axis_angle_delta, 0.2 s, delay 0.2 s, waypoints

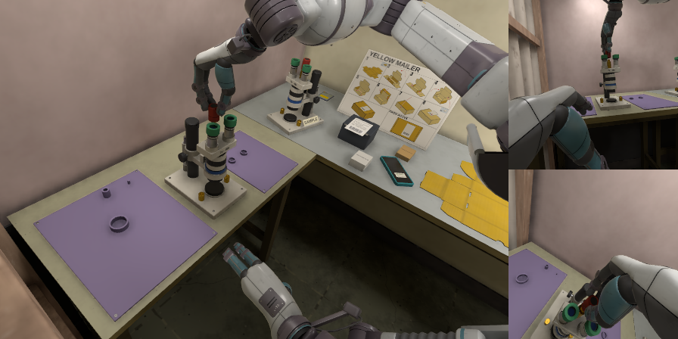R 694 -178 293, -1 0 -100, 97 -25 -1, 19, tips 21 37 153, 34 75 155, 9 76 154. L 458 18 31, 32 -60 -73, -89 9 -46, 119, tips 21 14 152, 30 -130 154, 6 -130 154. Base. Camera 402 366 636, 22 -72 -65, -91 -39 13

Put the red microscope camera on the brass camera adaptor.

right position: -0.1 0.0 -0.9; rotation: -0.06 -0.85 -0.52 0.9; gripper: 0.5; thumb: 0.2 1.0 -0.3; index: -0.1 -0.7 -0.2; middle: 0.0 -0.4 -0.1
left position: 0.0 0.0 0.0; thumb: 0.0 0.0 0.0; index: 0.0 0.0 0.0; middle: 0.0 0.0 0.0
base: 0.0 0.1 0.0
